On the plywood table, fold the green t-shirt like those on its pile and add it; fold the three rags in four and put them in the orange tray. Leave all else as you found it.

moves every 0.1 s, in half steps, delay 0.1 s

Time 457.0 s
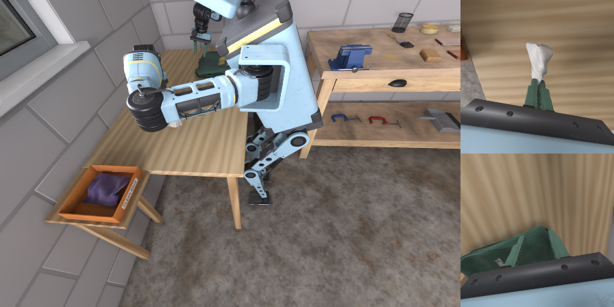C551 R444627544474597502404474511044e514576596 L409627431489599501543504590003e435582359

L467464436498524505500
L467470434499524507500
L466474432497526508500
L465482430494528507500
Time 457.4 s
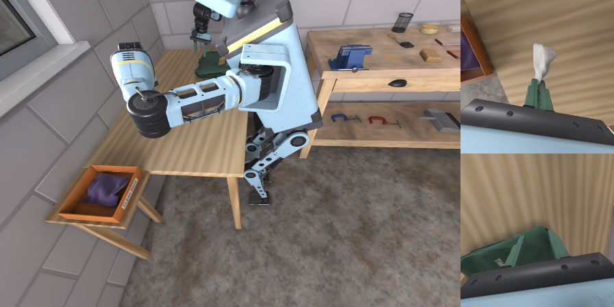C551 R444627544474597502404474511044e514575596 L401620417485599502559508580003e441578348

L462488429494530507500
L460492428494530507500
L460494428492528508500
L460494428492528508500
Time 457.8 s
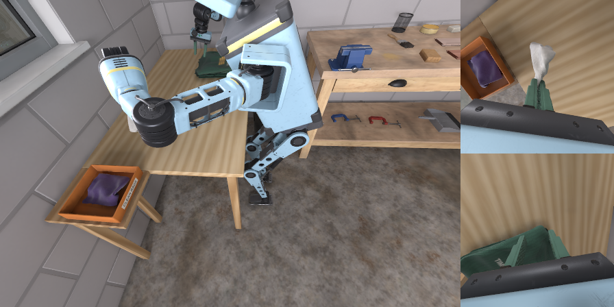C551 R444627544474597502404474511044e514575596 L393617401480598502574514565003e447578339

L459494431492528508500
L459496431492526508500
L457496432492526508500
L455496432492528508500
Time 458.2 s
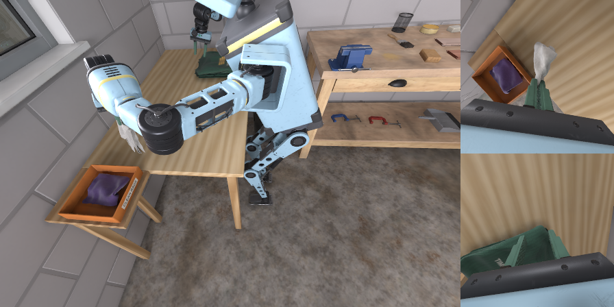C551 R444627544474597502404474511044e514575596 L384616386475597501585521549003e451579334

L455496432494528507500e515496485
L453496433494526507500
L453496433492526508500
L450496437493528510500
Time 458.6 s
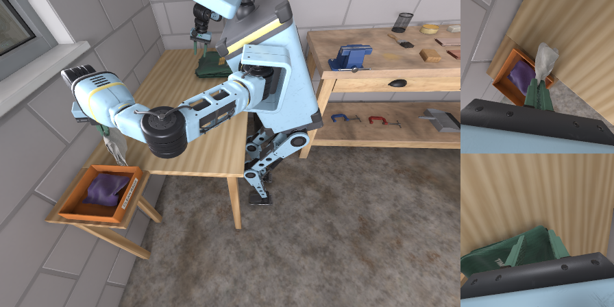C551 R444627544474597502404474511044e514576596 L374615372471596502591527530003e454579331

L448500437492528508500
L447502438492526508500
L446504441491524508500
L443508444491522508500
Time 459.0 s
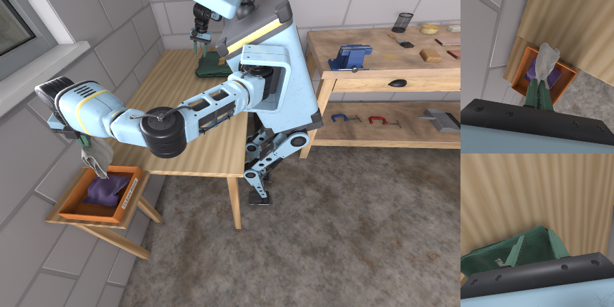C551 R444627544474597502404474511044e514576596 L363615358466594504594533510003e453580331

L442512449492522508500
L448514455492518508500
L454514466494514507500
L463512475496512506500
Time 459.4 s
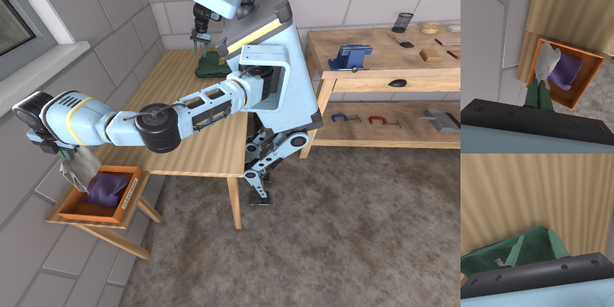C551 R444627544474597502404474511044e514576596 L351618348462592504592539495003e449581337

L475508483497508503500
L487504490
hold
hold
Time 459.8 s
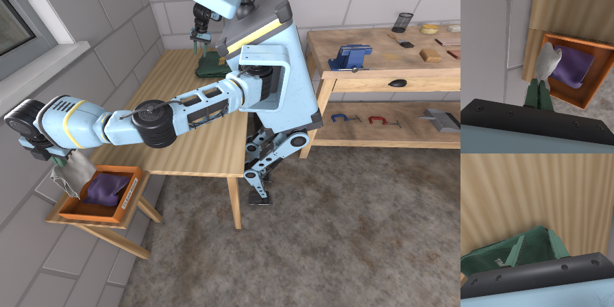C551 R444627544474597502404474511044e514576596 L347620344460592505591540490003e445581341

hold
hold
hold
hold
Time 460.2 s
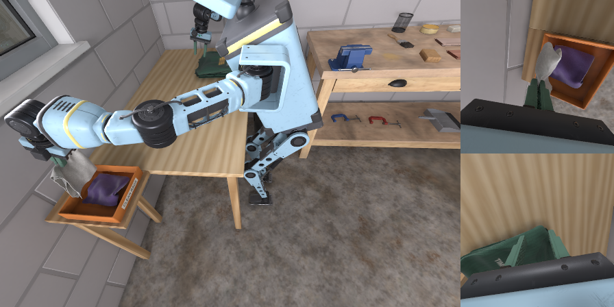C551 R444627544474597502404474511044e514576596 L347620344460592505591540490003e445581341

hold
hold
hold
hold
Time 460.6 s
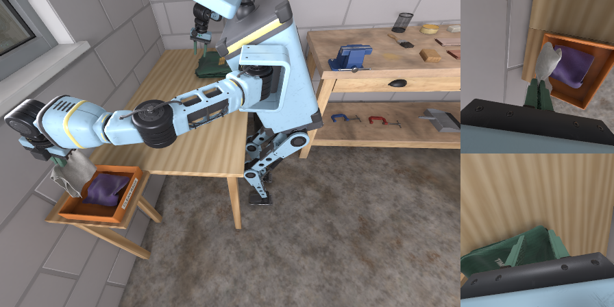C551 R444627544474597502404474511044e514576596 L347620345460592505591540490003e445581341

hold
hold
hold
hold
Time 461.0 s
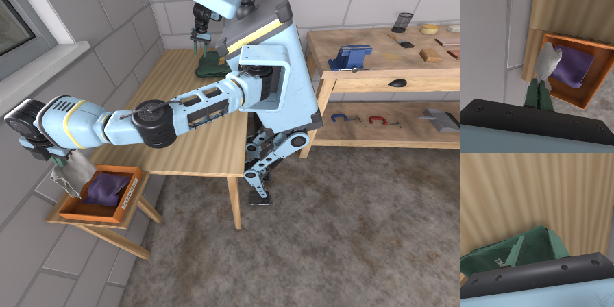C551 R444627544474597502404474511044e514576596 L347620345460592505591540490003e445581341

hold
L514496511502496499500
L528492525503490497500
L545486537506484493500
L555486550507480490500
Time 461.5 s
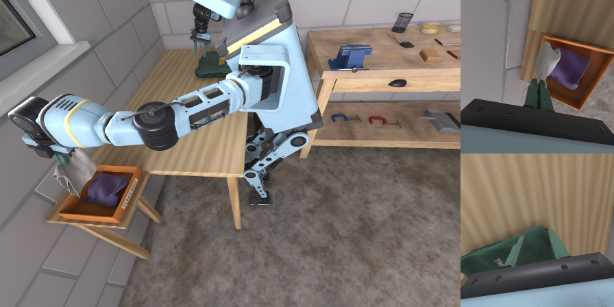C551 R444627544474597502404474511044e514576596 L350619347461592504592539494003e447581339

L557488556508478488500
L554492559508478488500e517488484
Re499494498 L553494560509476490500
L551498561509474490500
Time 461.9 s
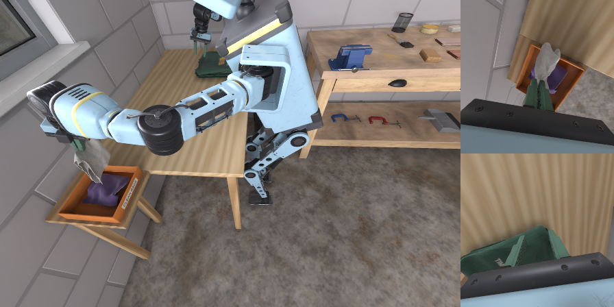C551 R444627544474597502404474511044e514576596 L361616358467594503594533510003e451579334

L549498561508472492500
L547510562507470490500
L545504563508470492500
L544504566508470492500
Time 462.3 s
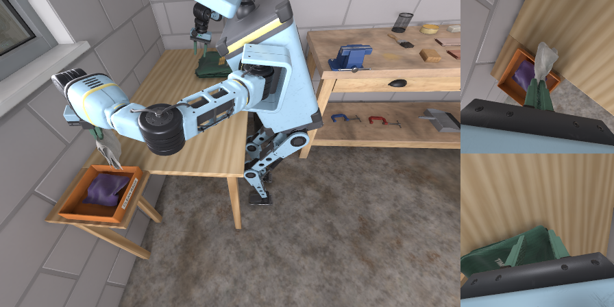C551 R444627544474597502404474511044e514575596 L372616371472596502591526531003e452578333

L542504567508470492500
L542504567508470492500
L541506567506470493500
L541508567506470493500
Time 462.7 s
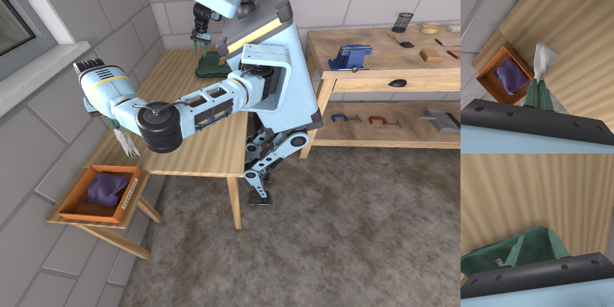C551 R444627544474597502404474511044e514575596 L382617386477597501583519552003e450578335

L539508568508470492500
L537508569508470492500
L536508572508470492500
L535508570508470492500
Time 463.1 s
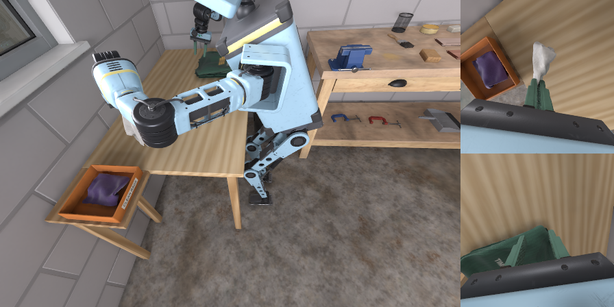C551 R444627544474597502404474511044e514575596 L390619400482598501571512570003e446578340

L535508570507472490500
L533508571509472490500
L531510571509470492500
L530512572509470492500
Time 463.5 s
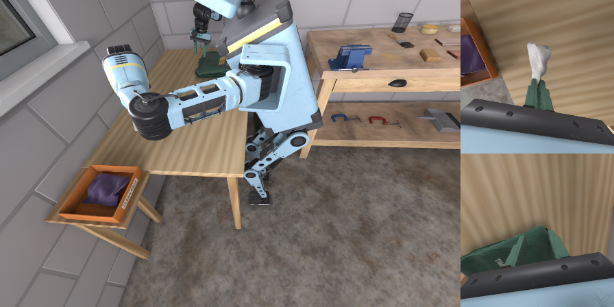C551 R444627544474597502404474511044e514575596 L397621415488599503555504584003e441579348

L530514574509472492500e479500542
L529514575509472492500
L526514574509472492500
L525516572511472491500
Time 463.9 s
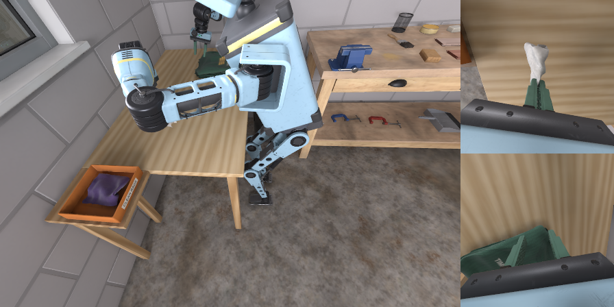C551 R444626544474597502404474511044e514575596 L404624431493600507535496593003e436580357

L523514566509474492500
L518512555508480492500
L514510542505484496500
L508506529504488498500
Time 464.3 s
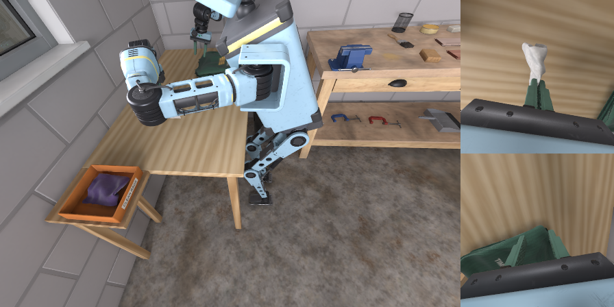C551 R444627544474597502404474511044e514575596 L409627445498599512517488598003e433583366

L505504515504494498500
hold
hold
hold
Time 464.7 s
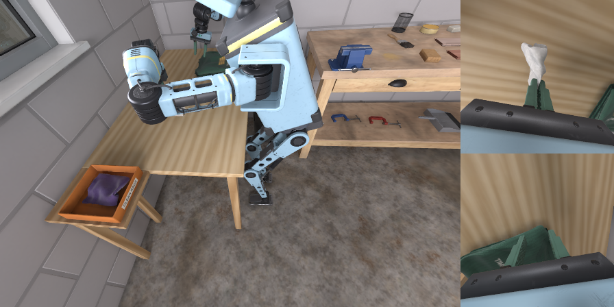C551 R444627544474597502404474511044e514575596 L410628449498599515511486598003e432583368

hold
hold
hold
hold
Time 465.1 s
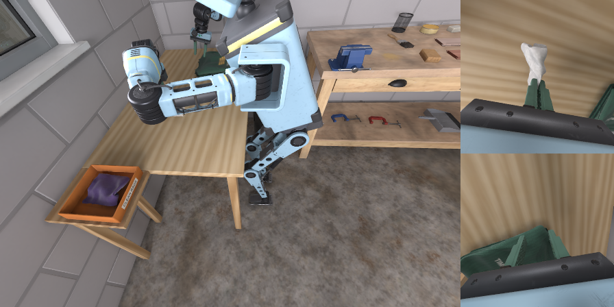C551 R444627544474597502404474511044e514575596 L410628449498599515512486598003e432583368

hold
hold
hold
hold
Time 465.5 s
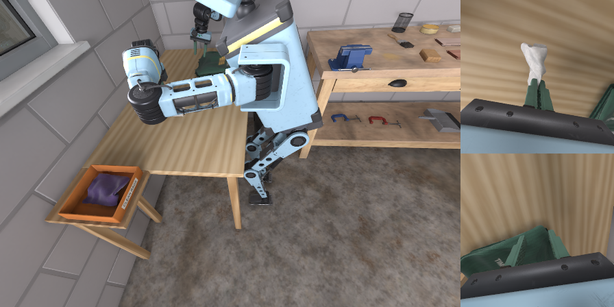C551 R444627544474597502404474511044e514575596 L410628449498599515512486598003e432583368

hold
hold
hold
L500514500
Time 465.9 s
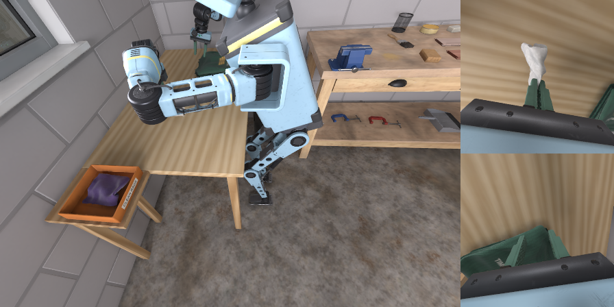C551 R444627544474597502404474511044e514575596 L410628449498599515512486598003e432583368

L501528497503500501500
L500544491505500502500
L498550486507498501500
L497554479509498500500
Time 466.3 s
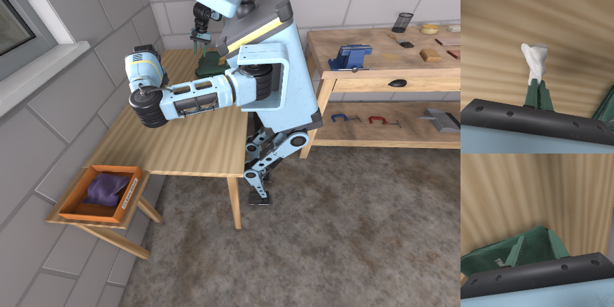C551 R444627544474597502404474511044e514575596 L410633449498599516512484598003e433587366

L498550475513500501500
L496546467515500500500
L495542463516500497500
L494540461516500497500e528522449
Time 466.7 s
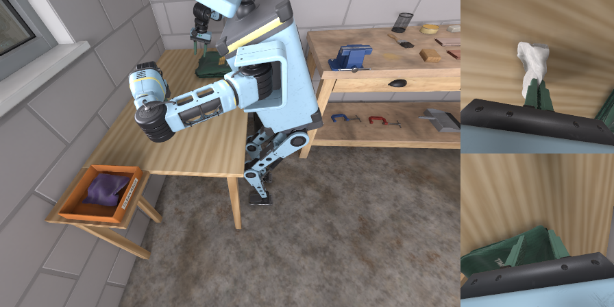C551 R444627544474597502404474511044e514575596 L409644443497597525511476596003e437594357

L496540460517500499500
L497536458517500499500
L496534456516500497500
L496532456516500497500
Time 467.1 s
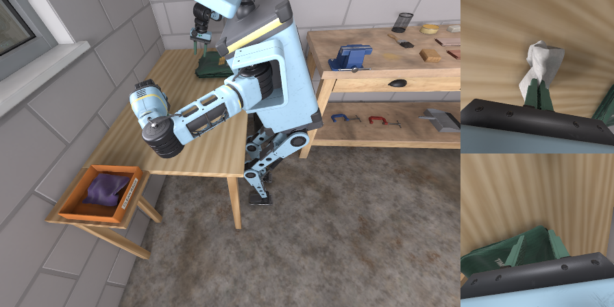C551 R444627544474597502404474511044e514575596 L408653434499593537511464593003e443600346

L493532455517500499500
L493530455517498499500
L495530454516498497500
L497526458514500498500
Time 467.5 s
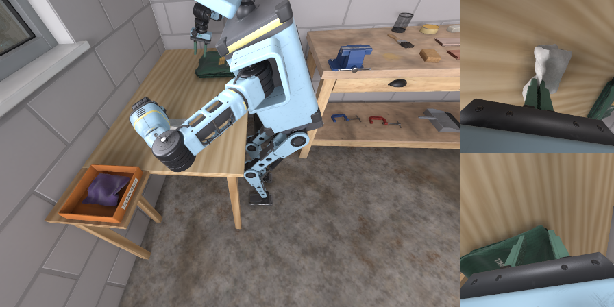C551 R444627544474597502404474511044e514575596 L407660425500588548510452587003e452604336

L497522464513500499500
L498516475511500500500
L496510482506500499500
L498506490
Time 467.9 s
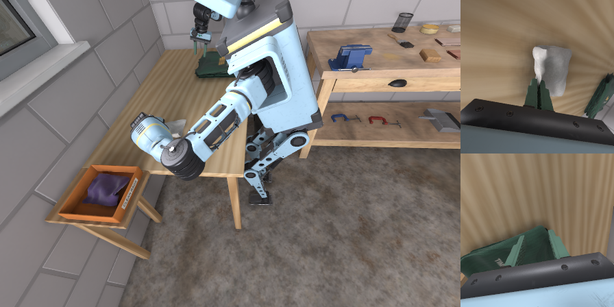C551 R444627544474597502404474511044e514575596 L406664417501583556510444582003e458606331

L500502496502500499500
hold
L500500500
L500500500500500500511
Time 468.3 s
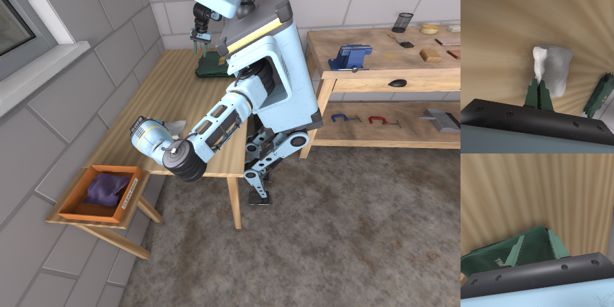C551 R444627544474597502404474511044e514575596 L406665416501582558509443581003e459607330

hold
L501498502
hold
L500498500500500500508
